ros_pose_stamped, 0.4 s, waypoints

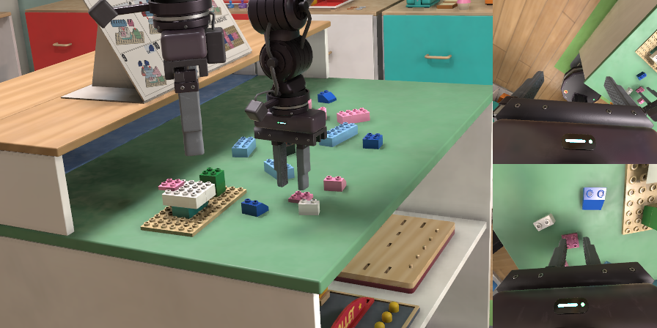R 437 -96 37, 1 0 -100, 93 -38 1, 29. L 492 282 247, 0 0 -100, 26 -97 0, 110. Base. Camera 241 1167 519, 20 -92 -33, -98 -18 -8
right_pose: {position: {x: 0.4374, y: -0.0961, z: 0.0368}, orientation: {x: 0.830, y: 0.558, z: 0.003, w: 0.004}}
right_gripper: {position: 0.0288}
left_pose: {position: {x: 0.4920, y: 0.2822, z: 0.2467}, orientation: {x: 0.992, y: 0.130, z: 0.002, w: 0.002}}
left_gripper: {position: 0.1100}
base: {forward: 0.0000, left: 0.0000, turn_left: 0.000}

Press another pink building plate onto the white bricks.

right_pose: {position: {x: 0.4270, y: -0.0984, z: 0.0255}, orientation: {x: 0.809, y: 0.588, z: -0.002, w: -0.001}}
left_pose: {position: {x: 0.4918, y: 0.2823, z: 0.2466}, orientation: {x: 0.992, y: 0.125, z: 0.002, w: 0.001}}
base: {forward: 0.0000, left: -0.0001, turn_left: 0.000}
